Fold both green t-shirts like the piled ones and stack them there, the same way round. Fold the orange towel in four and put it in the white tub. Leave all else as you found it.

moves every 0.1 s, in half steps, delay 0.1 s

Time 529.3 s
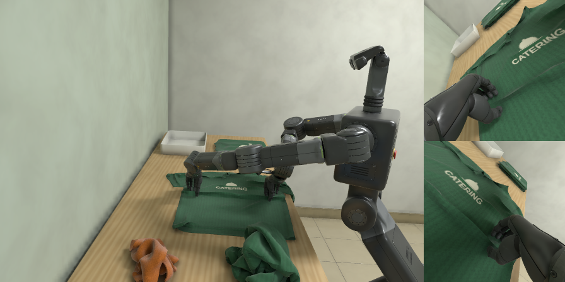C516 R574664584500600503491497600027t515528623i521570625m504571625r487570622l472572610e606591624 L491664590500600503502503400029t515473624i521430626m504429625r487430621l473428610e539591512

Rt500491502m500502501 Lt500507501m500499500
Rt500491501 Lt500507501m500499500
Rt500497501i500498500m500498500r500498500l500499500 Lt500502500i500502500m500501500r500502500l500502500
Rt500504499i500497499m500498499r500494500l500495500 Lt500496500r500506500l500505500
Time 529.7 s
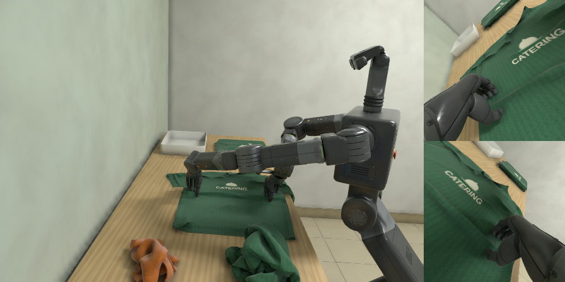C516 R574664585500600503491497600036t515522624i521573626m504573626r487573622l472574610e606591625 L491664590500600502502502400036t515478624i521427625m504428625r487427621l473426610e539591512

Rt501511499i500494499m500497499 Lt501489498i500505499m500503499
Rt501516497i500492498m500497499 Lt501483497i500507499m500504499
Rt502517496i500492498m500496499 Lt502481495i500509498m500505499l500502500
Rt502519494i500490498m500494499r500498500l501497499 Lt502483495i500510498m500506499r500502500l500503500
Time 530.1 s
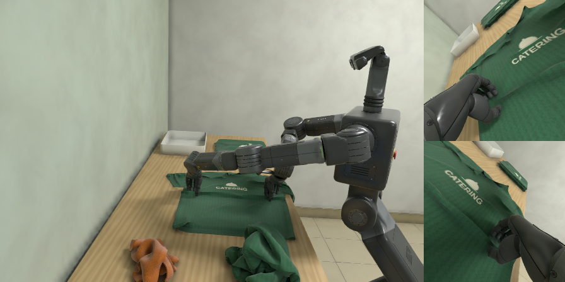C516 R574664584500600503491497600020t515533623i521566624m504570625r487567622l472570610e606591624 L491664590500600502502502400020t516466622i521432625m504431624r487433621l473430610e539591512

Rt501510497i500494499r500497500l501496499 Lt501491497m500505499r500503500l500504500
Rt500505499m500496500r500496500 Lt500498500r500504500l500504500
Rt500501500i500497500m500497500r500496500l500496500 Li500503500m500502500l500503500
Rt500502500i499496500m500497500 Lt499498500i500504499m500503500r500503500l500503500
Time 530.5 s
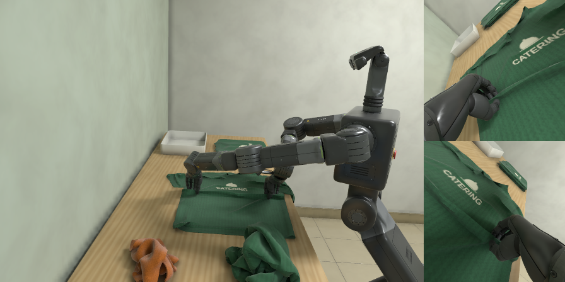C516 R574664584500600503491497600004t517544620i521561623m504565624r487564622l473566609e606591624 L491664590500600502502502400005t517457620i521438624m504436624r487436621l473434610e539591512

Rt500504499i499495499m500496499r500497500l500497500 L503500499t500494499i500506499m500503500
Rt500508497i499493498m500496499r500497500l500498500 Lt500491497i499508498m500505499r500502500l500502500
Rt501511496i500491497m500495499l500498500 Lt501486494i499510497m500506499r500502500l500502500
Rt501515494i500489497m500495499 Lt502483492i499513496m500507498r500503500l500503500
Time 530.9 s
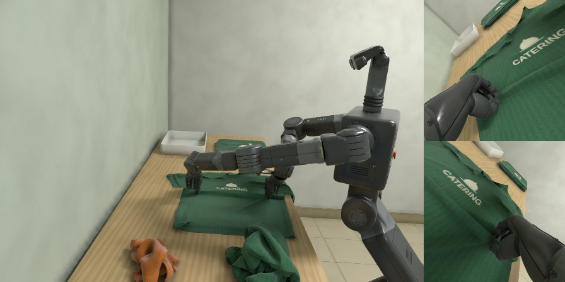C516 R574664584500600503491497600002t517544620i520560624m504562624r487561622l473562609e606591624 L491664590500600502502502400001t516455620i521440624m504439624r487439621l472437610e539591512

Rt502522489i500485495m501493498r500498499l500498500 Lt502482491r500503500
Rt503523487i499483493m501492497r500497499l500498500 Lt503479489i500515494m501507497r500503500l500502500
Rt503525487i499482493m501491497l500498500 Lt503476487i500517493m501508497l500502500
Rt503525486i499481493m500491497r500497500l500498500 Li499518493m501509497r500502500
Lt503475486l500502500
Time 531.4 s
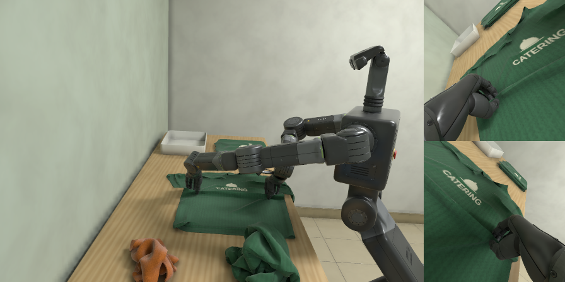C516 R574664584500600503491497600001t517545621i521560624m505560624r487559622l472560609e606591624 L491664590500600502502502400000t516455620i521440624m504440624r487442622l472440610e539591512

Rt503526485i499480492m500490496r500497500l500498500 Li499519493r500502500
Ri499479492 Lm500509496
Rt503527485l500498500 Lt504474485i500520492m500510496l500501500
Lr500502500l500501500
Ri499479491m500490496r501498500 Lt503473485
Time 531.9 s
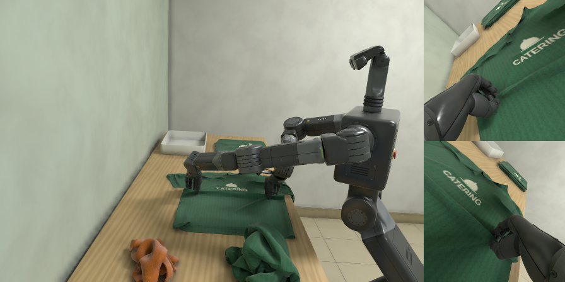C516 R574664584500600503491497600000t517544621i521560625m504559624r487556622l472557609e606591624 L491664590500600503502503400000t517455621i522440625m504441624r487444622l472443610e539591512

Rt503528484l500499500 Li498520492l500501500
hold
Ri502478491m501490496 Lm501510496
Li501521492l500501500
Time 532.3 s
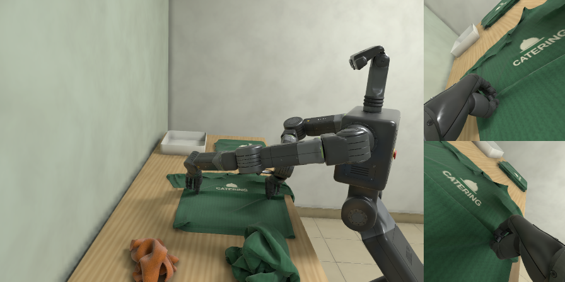C516 R574664584500600503491497600000t515544621i517560625m503558625r488555622l472556609e606591624 L491664590500600503502503400000t515455621i518440625m504442625r487446622l472444610e539591512

hold
Rt504529484r500498499l500499500 Lt504472484i501521491
R502486501 L503488499i499521491m500510495r500501500
R504468499t503529484 L503468499
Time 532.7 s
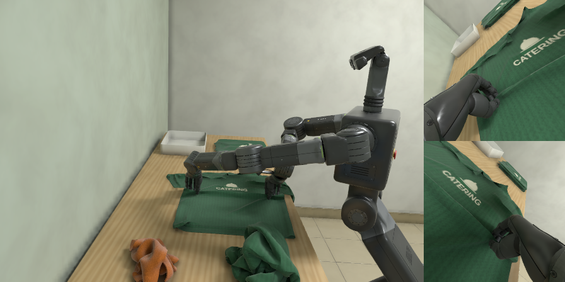C516 R574664584500600503491497600000t517544621i520560625m504558625r488554622l472555609e606591624 L491664590500600503502503400000t517455621i521440625m505442625r487446622l472445610e539591512

R504454499i499477490 L500452500m500511495
R504450501e499472510 L499446502
R504436501499498502500t502529483i497477490m500489495e494446511 L502434501
R504418501t500531482i490481492r500497500l500499500e489412507 L502416501502498501500l500501500e486448478
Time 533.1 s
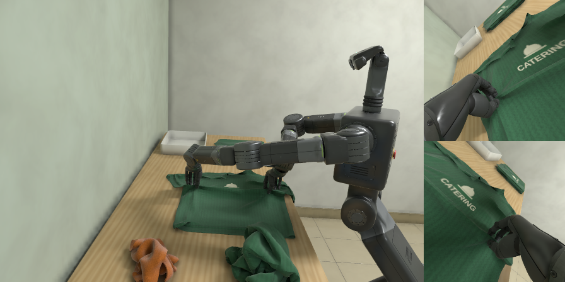C516 R575655584500600503491497600000t520543622i531557625m504559626r488555622l472555609e606587626 L490655590500600502502502400000t516455621i520440625m505442625r487446622l472445610e537587509

R502406501498496499500i491481492e487384500 L503406499e490442475
R503404499i495478491e494372492 L503404499503498499500e492446480
R504404499e503378491 L503404499503498499500
R504406501500496500500t502532482m501488495e514384490 L504404501
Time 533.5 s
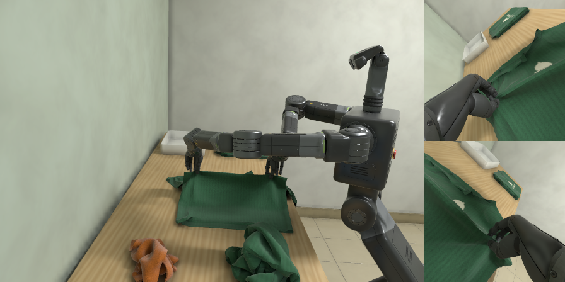C516 R575635584499600502489498599000t519543623i529557626m503558625r487553623l472554609e604565626 L490636590500600504503504400000t516455621i520440625m505442625r487447622l472445610e534575503

R502406501i490481491r500498499l500499500e521400495 L502402501502498501500
R504406501498496499500t501533481e528406493 L504406501
R504402501r500498499e534404488 L502402501502496501500
R502404501500496500500t502533481i492480491e539406486 L504402501
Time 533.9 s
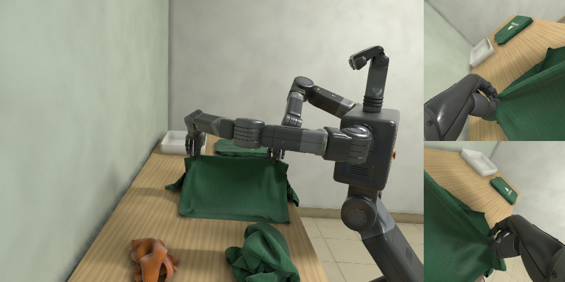C516 R575616584499600501486499599000t518543623i528557626m503558626r487552622l472553609e608543624 L490616590499600505504505400000t516455621i520440625m505442625r487447622l472446610e534565501

R502406501e539424490 L503406499502498501500
R502404501498498499500i494479490e544426488 L502404501502498501500
R504404501498496499500i498477490r500499500e546434491 L502404501502498501500
R504406501e546440489 L504404501502498501500
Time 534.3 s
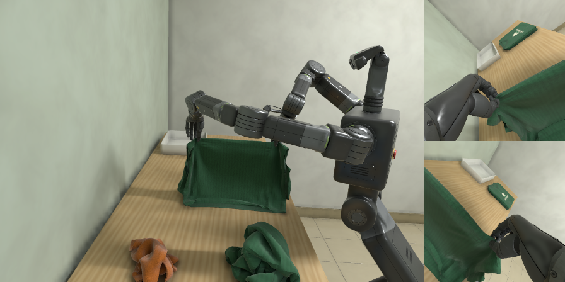C516 R575596584499600501485499599000t514543622i518558626m503557625r487551622l472553609e617525622 L490596590499600506506506400000t516455621i520440625m505442625r487447622l472446610e535555500

R504406501m502489495e548440483 L504404501502498501500
R504404501500498500500e546448484 L502402501502498501500
R504404501498496499500e549448481 L503402499
R504408501498496499500e545454480 L504406501502498501500
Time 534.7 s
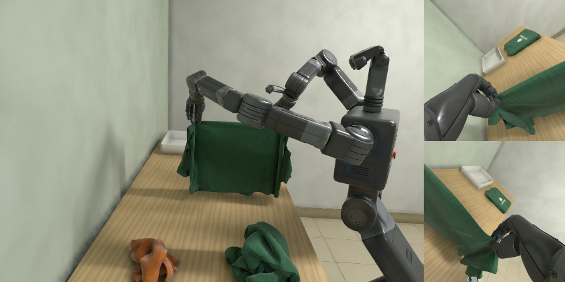C516 R575576584500600500482500598000t515543623i518558626m504557625r487551622l472553609e627512619 L490576590499600508508508401000t516455621i520440625m505442625r487447622l472446610e537547503

R504436501 L504434501
R504472499 L502472501500498500500
hold
hold
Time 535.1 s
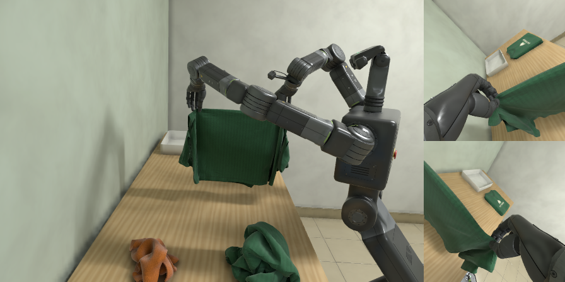C516 R575566584500600500481500598000t515543623i518558626m504557625r487551622l472553609e633506616 L490565590499600509509509401000t516455621i520440625m505442625r487447622l472446610e540541507

hold
hold
hold
hold
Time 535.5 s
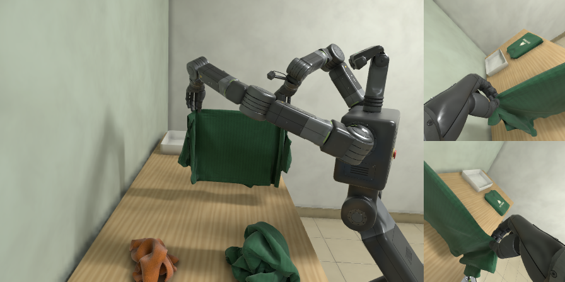C516 R575566584500600500481500598000t515543623i518558626m504557625r487551622l472553609e633506616 L490566590499600508509509401000t516455621i520440625m505442625r487447622l472446610e540541507

hold
hold
hold
hold
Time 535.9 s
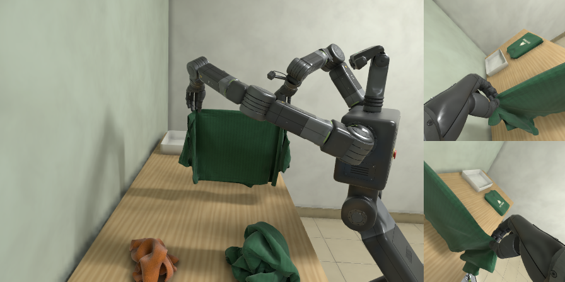C516 R575566584500600500481500598000t515543623i518558626m504557625r487551622l472553609e633506616 L490566590499600508509509401000t516455621i520440625m505442625r487447622l472446610e540541507

R504498501
hold
hold
hold
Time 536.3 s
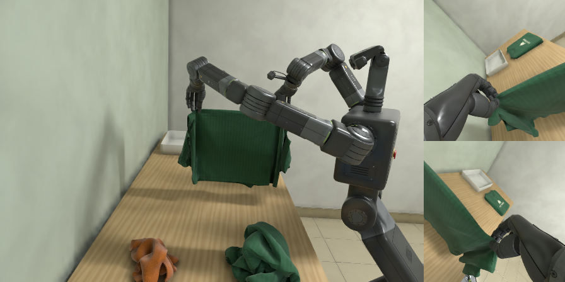C516 R575566584500600500481500598000t515543623i518558626m504557625r487551622l472553609e633506616 L490566590499600508509509401000t516455621i520440625m505442625r487447622l472446610e540541507

hold
hold
hold
hold
hold
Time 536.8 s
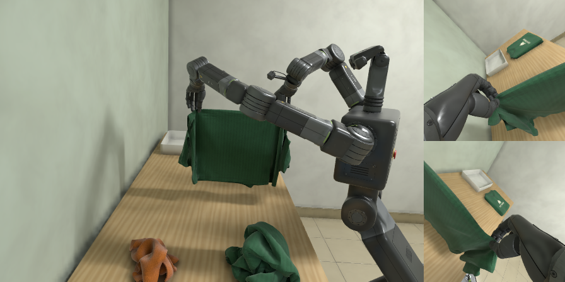C516 R575566584500600500481500598000t515543623i518558626m504557625r487551622l472553609e633506616 L490566590499600508509509401000t516455621i520440625m505442625r487447622l472446610e540541507

hold
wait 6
R498498542504490501500 L503498497500488500500
R492498584508482503500 L500498494498476499500
R492498607509478503500 L498496493498472499500
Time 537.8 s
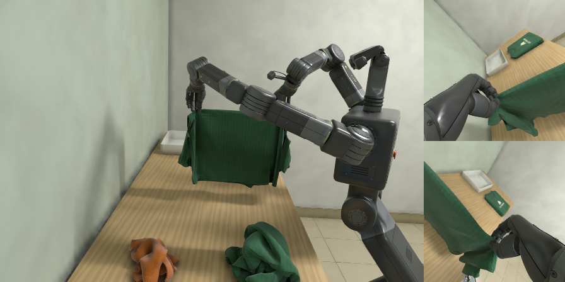C516 R574566587499600501478499598000t515543623i518558626m504557625r487551622l472553609e634507618 L490566589499600508512508401000t516455621i520440625m505442625r487447622l472446610e540541506

R491498605509478503500 L499496496497472501500
R483498590508478503500e537520553 L499496497499474502500
R476498574506478502500e527520543 L497496497502476501500
R472496567504478501500e522522541 L494496498504478501500
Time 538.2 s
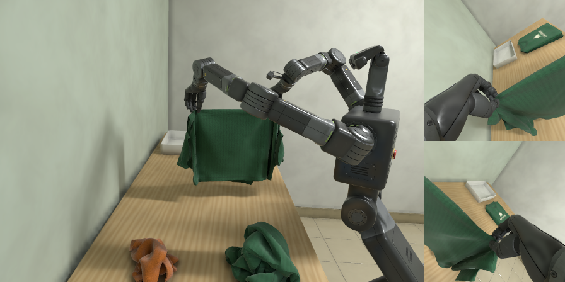C516 R572566606497600506465493593000t515543623i518558626m504556625r487551622l472553609e642511632 L489566589497600506529507405000t516455621i520440625m505442625r487447622l472446610e540538501

R472496567504478501500e520526541 L496496501504478501500
R472498569503478503500e521526537 L497498503502478501500
R472500569503478503500 L497496503501478503500
R466496567503478503500 L497496503503478503500
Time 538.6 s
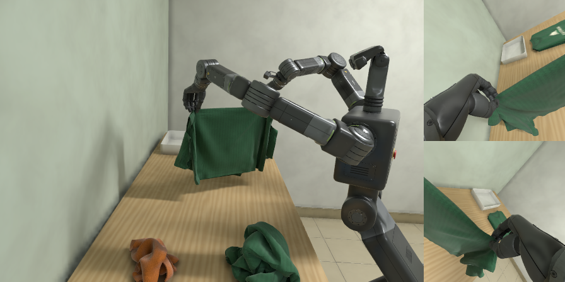C516 R565566623495600508449491585000t515543623i518558626m504556625r487551622l472553609e647516641 L487566589496600508546509412000t516455621i520440625m505442625r487447622l472446610e541536499

R462496561503478503500 L497496501505478504500
R458496559504478506500 L496498501505476504500
R456498559504478506500 L497498501503478503500
R455498561505478504500e497524516 L499498504503478503500e511480506
